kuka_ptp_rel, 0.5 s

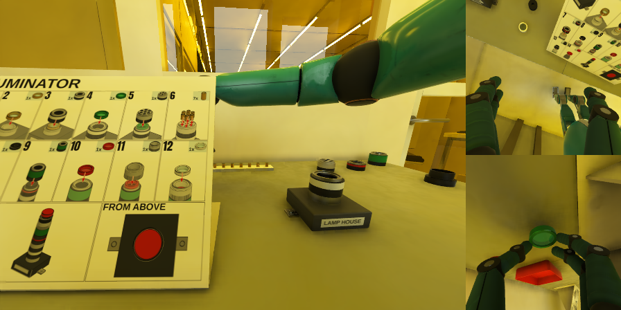R joints 90 43 -66 75 87 -63 -89, 626 -45 47, 23 39 -89, -76 65 8, 33, tips 0 -26 145, 12 28 147, -12 20 145. L joints 114 105 -60 124 -65 100 -41, 362 329 308, 24 0 -97, 0 -100 0, 126, tips 0 75 145, 12 -74 147, -12 -74 147. Torso joints 449. Base. Camera 191 -37 193, 89 -39 -22, -40 -91 0

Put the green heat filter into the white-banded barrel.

R: PTP_REL {A1 -3.04, A2 19.46, A3 5.66, A4 22.68, A5 4.08, A6 -3.94, A7 5.84}
R: GRIP(19.4)
R: SET_thumb({thumb_x 0.0, thumb_y 3.0, thumb_z -1.4})
R: SET_index({index_x 0.0, index_y -1.4, index_z -0.8})
R: SET_middle({middle_x 0.0, middle_y -1.2, middle_z -0.1})
L: PTP_REL {A1 -0.04, A2 0.03, A3 -0.03, A4 -0.05, A5 -0.03, A6 -0.04, A7 -0.09}
